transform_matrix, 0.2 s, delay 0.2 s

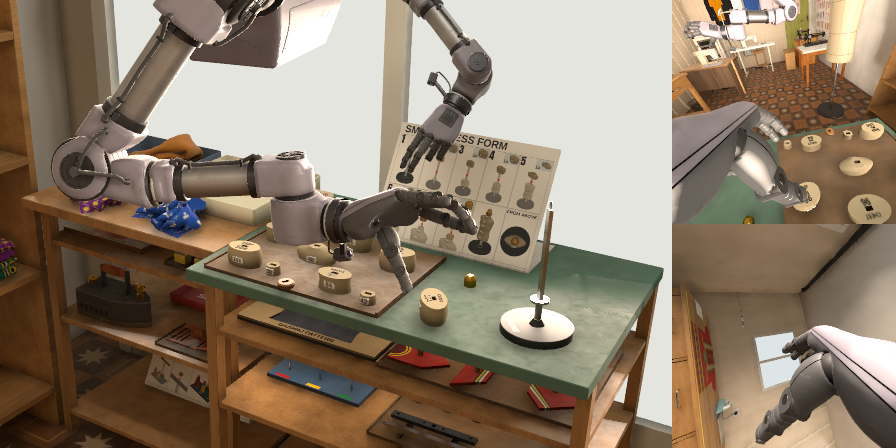R 381 -298 401, 79 -52 -32, 58 49 65, 96, tips 15 -12 123, 26 105 124, 5 106 125, -16 106 122, -40 102 103. L 152 454 279, -43 1 -90, 2 100 0, 76, tips 15 -1 124, 25 -92 126, 5 -92 125, -11 -40 66, -27 -37 60. Base. Camera 622 -1390 896, -31 87 -38, 94 34 2
right matrix: 0.182 0.579 0.795 0.381 0.702 0.490 -0.517 -0.298 -0.689 0.652 -0.317 0.401; gripper: 0.096; thumb: 0.015 -0.012 0.123; index: 0.026 0.105 0.124; middle: 0.005 0.106 0.125; ring: -0.016 0.106 0.122; little: -0.040 0.102 0.103
left matrix: -0.901 0.023 -0.433 0.152 0.022 1.000 0.008 0.454 0.433 -0.002 -0.901 0.279; gripper: 0.076; thumb: 0.015 -0.001 0.124; index: 0.025 -0.092 0.126; middle: 0.005 -0.092 0.125; ring: -0.011 -0.040 0.066; little: -0.027 -0.037 0.060
base: 0.000 0.000 0.000

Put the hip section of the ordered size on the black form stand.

right matrix: 0.179 0.580 0.795 0.381 0.703 0.489 -0.516 -0.298 -0.688 0.651 -0.320 0.401
left matrix: -0.900 0.024 -0.436 0.151 0.022 1.000 0.010 0.454 0.436 0.000 -0.900 0.280; thumb: 0.015 -0.002 0.124; index: 0.025 -0.093 0.125
base: 0.012 -0.010 0.061
